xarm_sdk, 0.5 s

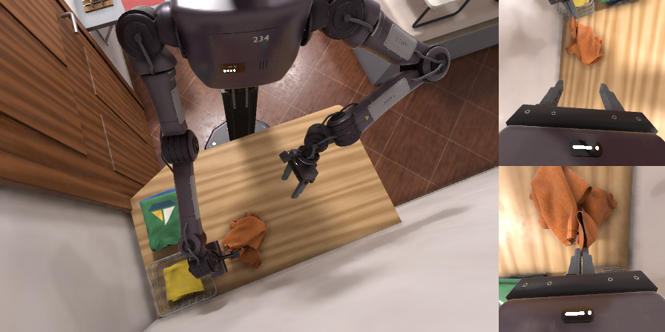R 604 -149 108, -4 20 -98, 98 22 0, 3. L 406 115 282, 46 -33 -82, -89 -19 -42, 70. Base. Camera 556 -53 1159, -26 5 -96, 13 99 1
right.set_servo_cartesian([604.0, -148.6, 107.9, 179.9, -11.9, 102.6])
right.set_gripper_position(19)
left.set_servo_cartesian([406.5, 115.3, 282.3, -152.8, -22.4, -88.7])
left.set_gripper_position(543)
base.move(0.0, 0.0, 0.0)

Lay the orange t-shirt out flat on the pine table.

right.set_servo_cartesian([603.7, -149.0, 114.7, 180.0, -11.9, 102.6])
right.set_gripper_position(1)
left.set_servo_cartesian([405.9, 115.7, 288.7, -152.9, -22.4, -88.6])
base.move(0.0, 0.1, 0.0)
